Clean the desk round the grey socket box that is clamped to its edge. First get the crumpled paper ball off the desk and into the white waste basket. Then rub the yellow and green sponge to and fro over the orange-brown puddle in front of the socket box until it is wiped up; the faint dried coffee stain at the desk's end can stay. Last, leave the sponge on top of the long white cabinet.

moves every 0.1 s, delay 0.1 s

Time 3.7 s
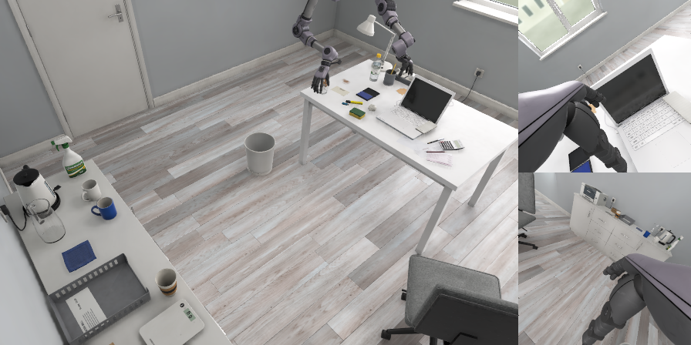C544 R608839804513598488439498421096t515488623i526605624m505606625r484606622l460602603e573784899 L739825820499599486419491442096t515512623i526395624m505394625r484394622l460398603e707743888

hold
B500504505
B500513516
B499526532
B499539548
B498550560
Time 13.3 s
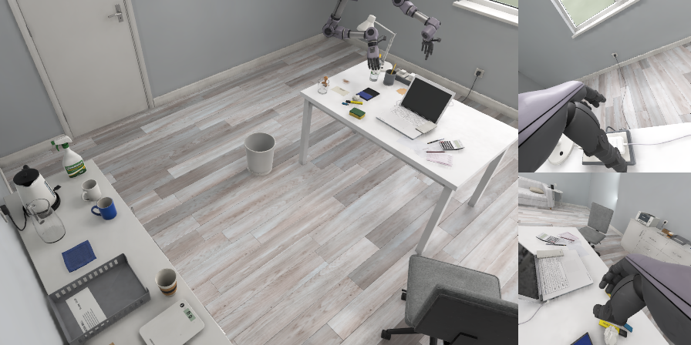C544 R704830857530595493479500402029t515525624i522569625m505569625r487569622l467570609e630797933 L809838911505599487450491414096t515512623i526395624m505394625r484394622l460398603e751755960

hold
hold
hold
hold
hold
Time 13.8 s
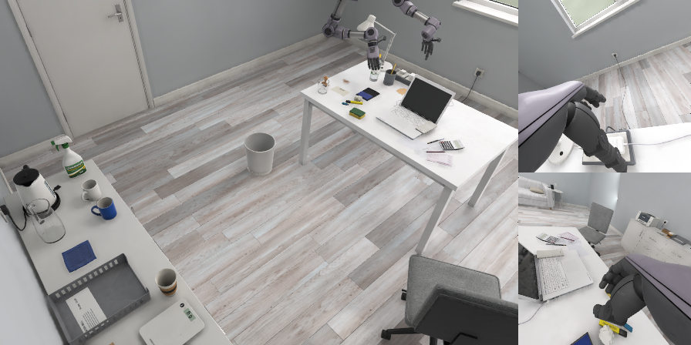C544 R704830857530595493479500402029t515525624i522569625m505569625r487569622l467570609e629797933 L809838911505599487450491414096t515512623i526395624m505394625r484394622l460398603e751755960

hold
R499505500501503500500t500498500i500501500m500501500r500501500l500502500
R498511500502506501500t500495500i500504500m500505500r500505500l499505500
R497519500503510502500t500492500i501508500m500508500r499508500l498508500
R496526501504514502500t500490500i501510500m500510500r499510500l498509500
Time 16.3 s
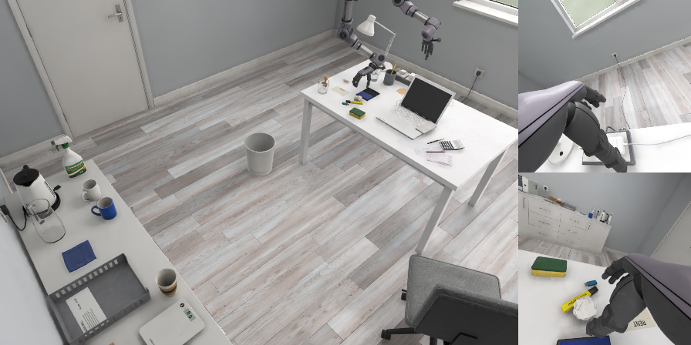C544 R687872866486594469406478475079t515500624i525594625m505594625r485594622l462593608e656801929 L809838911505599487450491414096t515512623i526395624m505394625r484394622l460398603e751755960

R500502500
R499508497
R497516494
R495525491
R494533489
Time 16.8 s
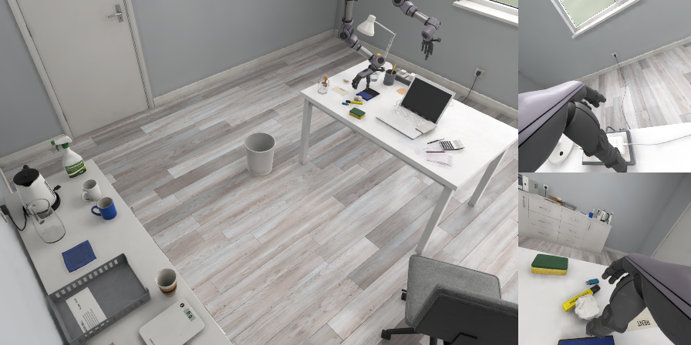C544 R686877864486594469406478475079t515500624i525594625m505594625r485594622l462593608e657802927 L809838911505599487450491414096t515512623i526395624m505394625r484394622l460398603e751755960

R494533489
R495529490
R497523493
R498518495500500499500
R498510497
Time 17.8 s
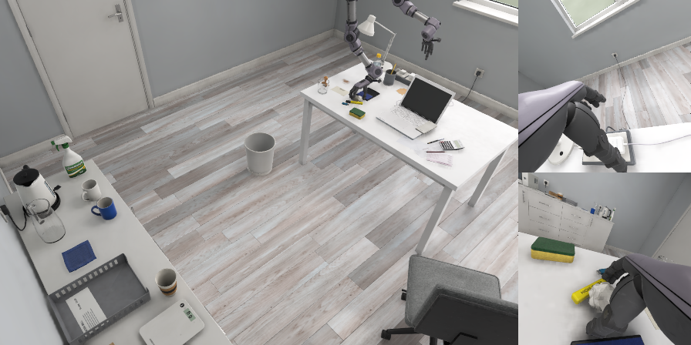C544 R683893859487594469406479475077t515500624i525592625m505593625r485594622l462592608e666801917 L809838911505599487450491414096t515512623i526395624m505394625r484394622l460398603e751755960

Rt500511500i499489500m500490500r501490500l502491501
Rt500511500i499489500m500489500r501489500l502491500
Rt500511500i499489500m500489500r501489500l502492499
Rt500510500i499489500m500489500r501489500l502492499
Rt500501500m500495500
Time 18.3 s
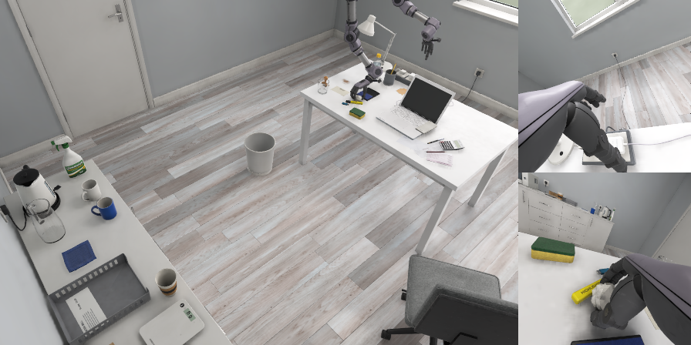C544 R683893859487594469406479475047t515515624i523576625m505578626r486578622l465578609e666801917 L809838911505599487450491414096t515512623i526395624m505394625r484394622l460398603e751755960

Rt500502500i500501500m500500499
Rt501508499i500502500m500500499
R500499500t501512498i500501499
R500492500i500498499m500498499r500498499
R500484500t500511498i500494499m500493499l501497500
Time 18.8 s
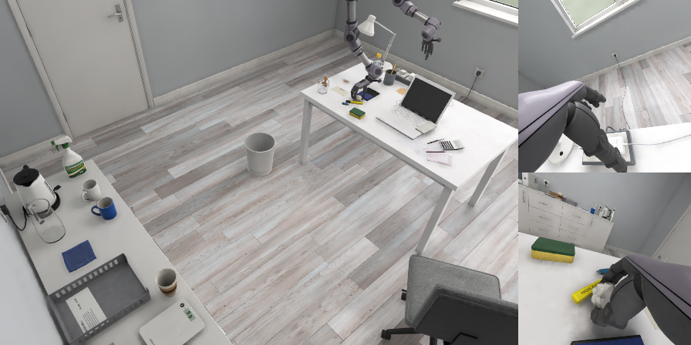C544 R683893858487594469406479475044t516518624i523574625m505579625r487575622l466573609e666801917 L809838911505599487450491414096t515512623i526395624m505394625r484394622l460398603e751755960

R500472500m500492499l501496500
R500462500500499500500t499509499
R502459499501497499500
R505463498503493498500m500495499
R510472497506489496500t500510499i500497500
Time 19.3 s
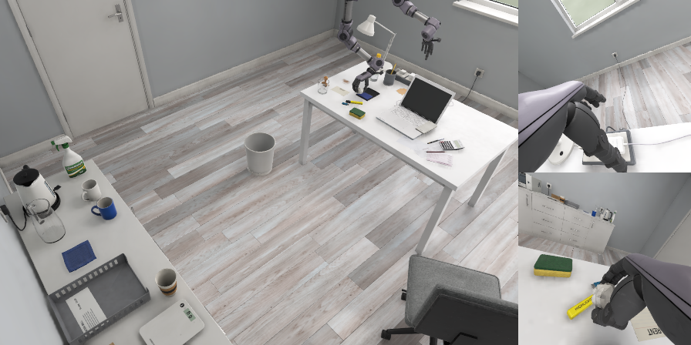C544 R684876858489595470406480472041t515518624i523571625m505576625r487574621l467570609e655802923 L809838911505599487451491414096t515512623i526395624m505394625r484394622l460398603e751755960

R513481497507486494500
R514485496507485494500t501511498i500496499m500494499l500499500
R514484497506484494500
R514482497505483494500
R513481498504483495500
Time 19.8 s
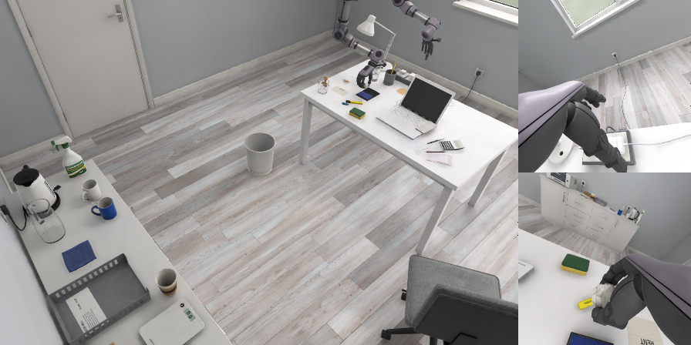C544 R691866857505598481415494447038t515519624i523571625m505575625r487573621l467569609e647801926 L809838911505599487450491414096t515512623i526395624m505394625r484394622l460398603e751755960

R513479498503483495500
R512477498502483495500
R511476498502482496500
R510474499501482496500
R510473499499482496500
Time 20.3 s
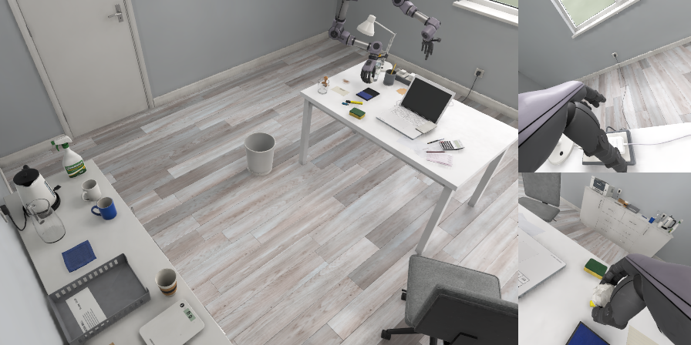C544 R698855857518598490436504423037t515520624i523570624m505575625r487573621l467569609e640800929 L809838911505599487451491414096t515512623i526395624m505394625r484394622l460398603e751755960

R509471500498482496500
R508470500498482497500t499509499i500496500r500498500l500499500
R508468501497482497500
R507468501496483497500
R505471502495485498500
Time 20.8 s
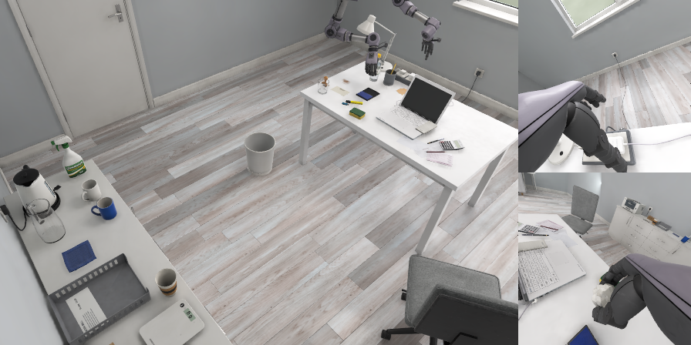C544 R703839857526596493465503406037t514520624i523570625m505574625r487572621l468568609e634799932 L809838911505599487450491414096t515512623i526395624m505394625r484394622l460398603e751755960

R503478501496489498500
R502485501497492499500
R501492500
Rt501511498i500496499m500494499r500498500l500498500
hold
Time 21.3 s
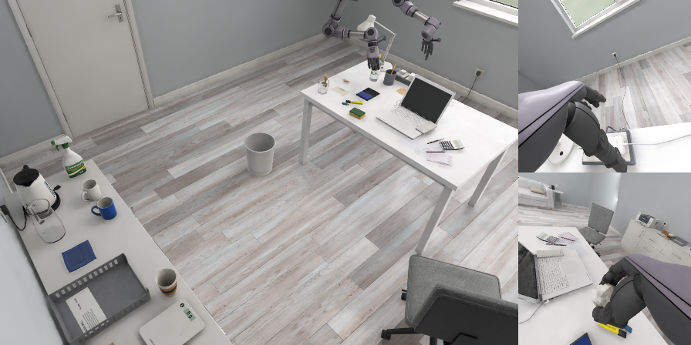C544 R704830858529595493479499402036t514520624i522569625m505574625r487572621l468568609e630797933 L809838911505599487451491414096t515512623i526395624m505394625r484394622l460398603e751755960

hold
hold
L501501502
L504503506500499500500
L508506512500497500500
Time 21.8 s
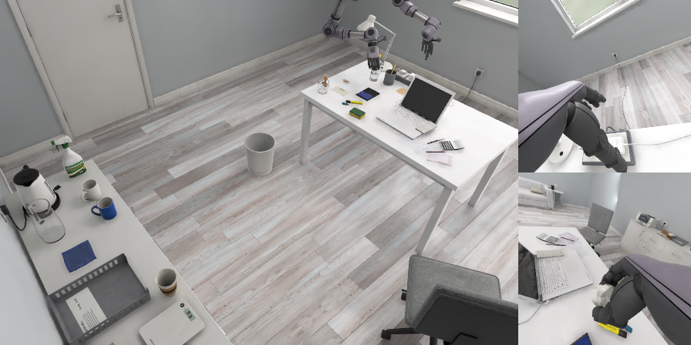C544 R705830857529595493479499402035t515521624i522569625m505573625r487572622l468566609e630797933 L809838912505599487451491413096t515512623i526395624m505394625r484394622l460398603e751756960

L512508519500496499500e500515511
L516511527500494499500e498523516
L517514536501493499500e498527521
L520515544501492498500e498528524
L521515552502492497500
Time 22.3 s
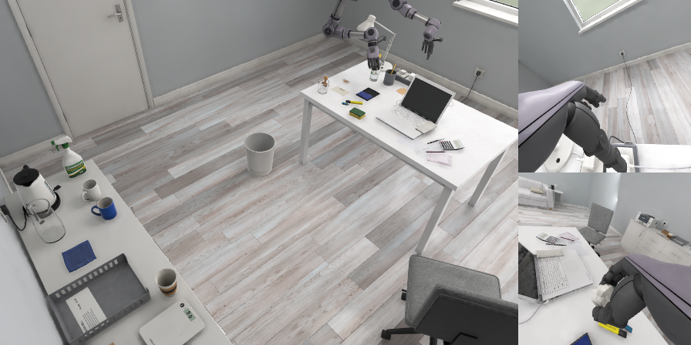C544 R704830857529595493479499402035t515521624i522569625m505573625r487572622l468566609e630797933 L816843925508599488459492409096t515512623i526395624m505394625r484394622l460398603e752764966

L519515559502492497500
L518514568503491496500
L515511575504491495500
L511507579506492494500
L507502580506494494500
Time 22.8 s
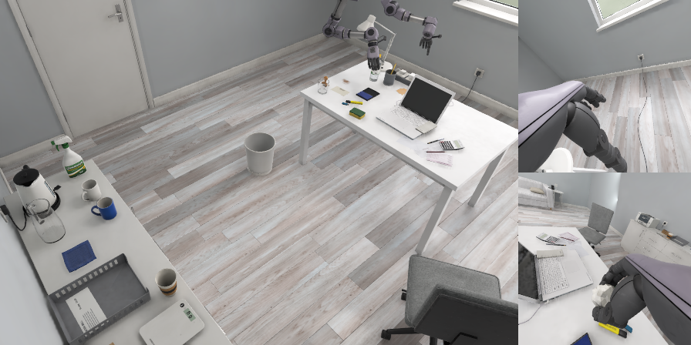C544 R705830858529595493479499402035t515521624i522569625m505573625r487572622l468566609e630797933 L825850960516599495473499404096t515512623i526395624m505394625r484394622l460398603e748781985

Rt500506499i500499500 L506501586507498492500
L507500592509505489500
Rm500496499 L506495589511512487500
Ri500498500 L503486581513518487500
L499477568514521488500
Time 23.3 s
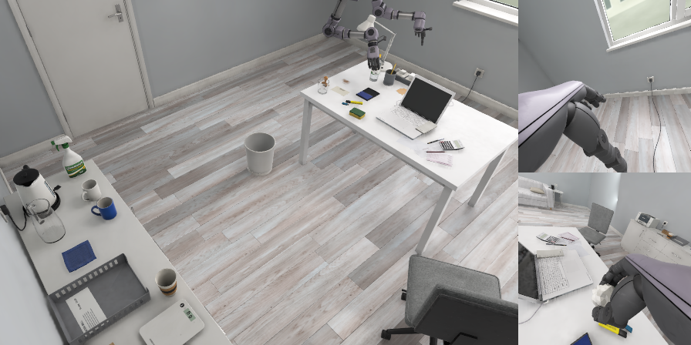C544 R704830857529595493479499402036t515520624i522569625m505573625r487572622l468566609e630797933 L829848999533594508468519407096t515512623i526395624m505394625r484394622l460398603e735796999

L495471552514523489500
L491468536514524490500
L488467522514524492500
L484470512513524494500
L482477504513523497500
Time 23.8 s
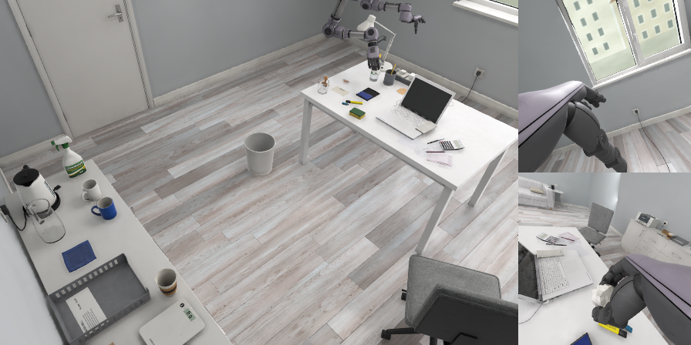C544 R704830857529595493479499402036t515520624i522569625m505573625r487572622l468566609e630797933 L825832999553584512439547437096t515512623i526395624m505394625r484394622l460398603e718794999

L481487499512520500500
L481493497512518502500
L484497497510515503500
L488499498508511503500
L493499499504507502500
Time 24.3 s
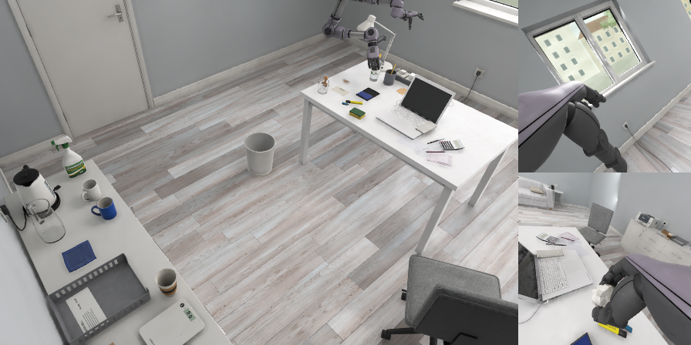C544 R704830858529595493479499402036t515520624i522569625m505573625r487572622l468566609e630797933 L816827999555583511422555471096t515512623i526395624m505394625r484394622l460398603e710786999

L497500499
L500500500500500500500
hold
L500500500
hold
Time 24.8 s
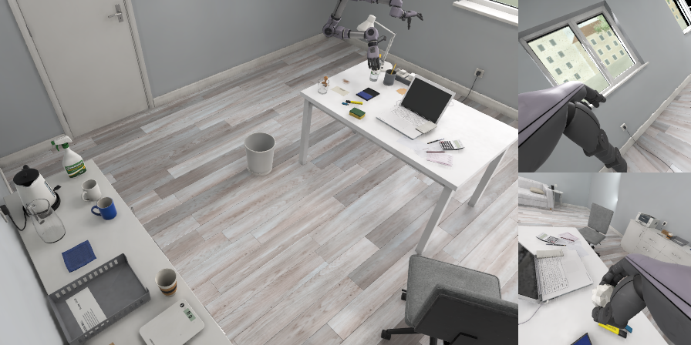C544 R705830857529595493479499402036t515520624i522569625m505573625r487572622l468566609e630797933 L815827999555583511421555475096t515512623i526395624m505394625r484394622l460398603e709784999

B498499500
B493496500
B487493500
B482490500
B476488500
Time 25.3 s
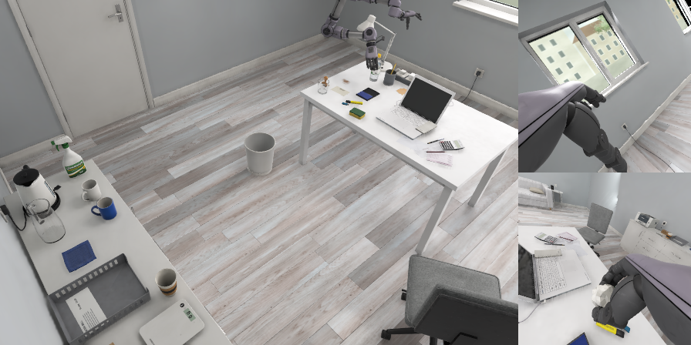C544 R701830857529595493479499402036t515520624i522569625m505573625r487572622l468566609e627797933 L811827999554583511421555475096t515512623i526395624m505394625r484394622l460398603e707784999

B471485500
B466482500
B461479500
B456477500
B453475500
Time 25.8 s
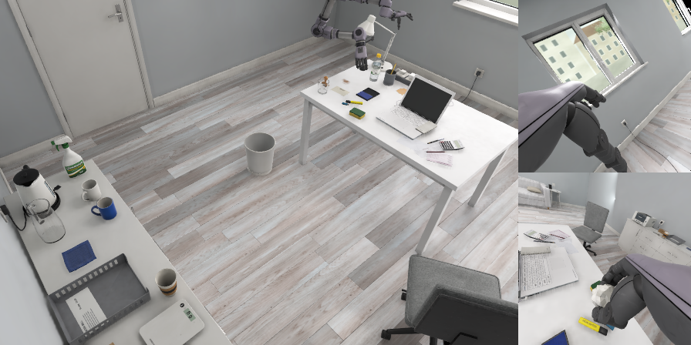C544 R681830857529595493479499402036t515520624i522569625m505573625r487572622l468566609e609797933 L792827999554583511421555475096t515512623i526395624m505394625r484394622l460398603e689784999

B449473500
B446471500
B443470500
B439468500
B436467499
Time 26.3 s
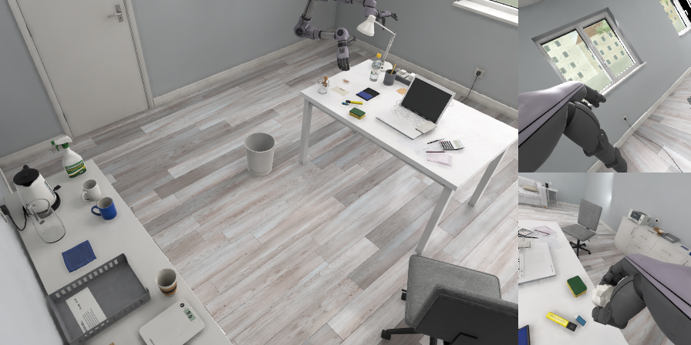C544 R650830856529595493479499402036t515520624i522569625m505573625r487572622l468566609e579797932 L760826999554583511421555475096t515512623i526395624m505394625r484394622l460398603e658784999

B434466499
B434465500
B432464500
B433464500
B432464500
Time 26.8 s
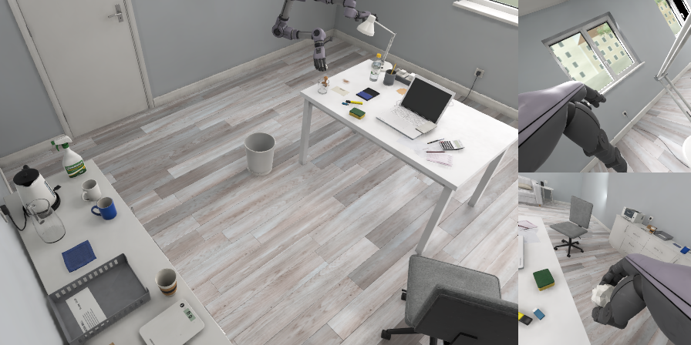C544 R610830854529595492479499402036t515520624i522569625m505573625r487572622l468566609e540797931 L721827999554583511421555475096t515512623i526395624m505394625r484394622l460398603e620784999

B434465500
B434465500
B435466500
B437467500
B439468500
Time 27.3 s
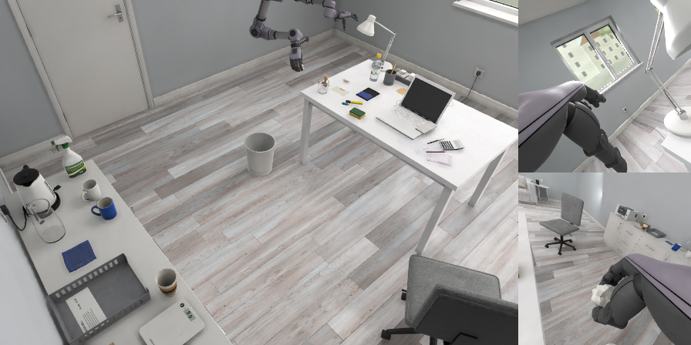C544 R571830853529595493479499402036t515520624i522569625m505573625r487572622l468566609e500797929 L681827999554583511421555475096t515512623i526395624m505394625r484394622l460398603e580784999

B442469500
Rt499507499r499499500 B444471500
B447472499
B451474499
B456477500
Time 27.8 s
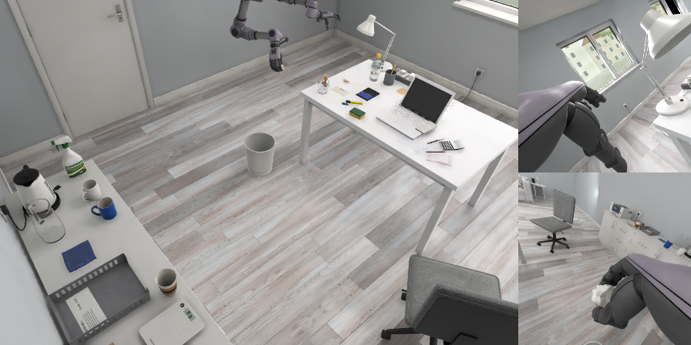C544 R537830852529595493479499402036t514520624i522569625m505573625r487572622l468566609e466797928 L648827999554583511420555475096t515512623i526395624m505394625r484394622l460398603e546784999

B460479500
B464481500
B470484500
B475487500
B481490500
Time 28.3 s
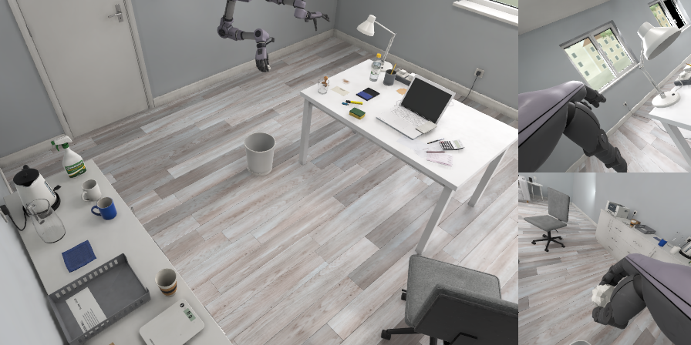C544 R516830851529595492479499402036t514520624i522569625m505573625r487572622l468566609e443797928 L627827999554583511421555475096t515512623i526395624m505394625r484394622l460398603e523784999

B486492500
B491495500
hold
hold
hold
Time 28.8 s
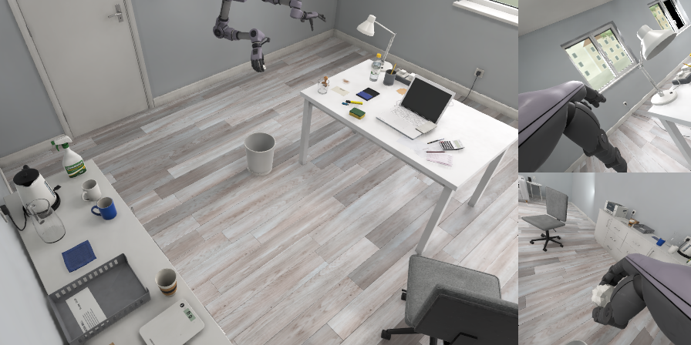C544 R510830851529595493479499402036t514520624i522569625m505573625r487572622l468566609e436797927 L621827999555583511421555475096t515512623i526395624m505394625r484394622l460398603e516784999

hold
hold
hold
hold
R500501500 L500501500
